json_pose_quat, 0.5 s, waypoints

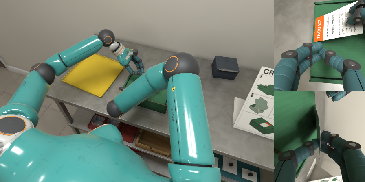R 485 -16 984, 88 -31 -34, 37 2 93, 0, tips 0 -6 145, 12 7 146, -12 6 146. L 558 58 990, 13 -62 -78, -98 2 -18, 0, tips 0 6 144, 12 -3 146, -12 -2 146. Base. Camera -40 -137 1633, 58 21 -79, 34 -94 0
{"right": {"position": [0.485, -0.016, 0.984], "rotation": [0.490, 0.635, 0.518, 0.296], "gripper": 0.000, "thumb": [0.000, -0.006, 0.145], "index": [0.012, 0.007, 0.146], "middle": [-0.012, 0.006, 0.146]}, "left": {"position": [0.558, 0.058, 0.990], "rotation": [0.173, 0.639, -0.692, 0.287], "gripper": 0.000, "thumb": [0.000, 0.006, 0.144], "index": [0.012, -0.003, 0.146], "middle": [-0.012, -0.002, 0.146]}, "base": [0.000, 0.000, 0.000]}

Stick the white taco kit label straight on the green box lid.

{"right": {"position": [0.485, -0.017, 0.975], "rotation": [0.490, 0.635, 0.521, 0.293], "thumb": [0.000, 0.005, 0.139], "index": [0.012, -0.002, 0.142], "middle": [-0.012, -0.004, 0.142]}, "left": {"position": [0.561, 0.058, 0.995], "rotation": [0.169, 0.638, -0.694, 0.288], "thumb": [0.000, 0.004, 0.144], "index": [0.012, -0.002, 0.145]}}
